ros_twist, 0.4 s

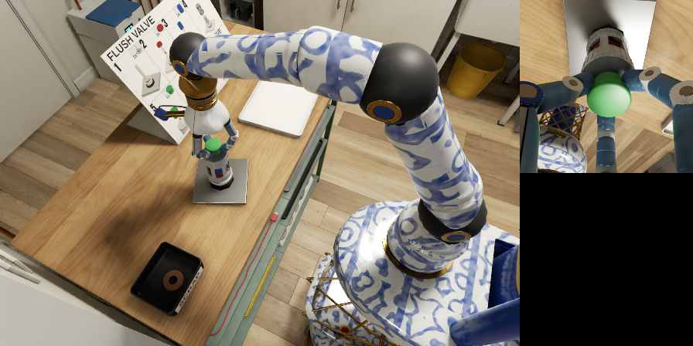R 561 36 157, 0 0 -100, -5 -100 0, 28, tips 0 -21 145, 21 11 145, -19 10 145. Base. Camera 248 400 761, 26 -48 -84, -90 -44 -3

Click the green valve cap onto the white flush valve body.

twist: {linear: {x: 0.001, y: 0.000, z: 0.019}, angular: {x: 0.00, y: 0.00, z: 0.00}}
gripper: {position: 0.041}
thumb: {thumb_x: 0.000, thumb_y: -0.026, thumb_z: 0.002}
index: {index_x: 0.022, index_y: 0.014, index_z: 0.002}
middle: {middle_x: -0.020, middle_y: 0.012, middle_z: 0.001}
cmd_vel: {linear: {x: 0.000, y: 0.000}, angular: {z: 0.000}}
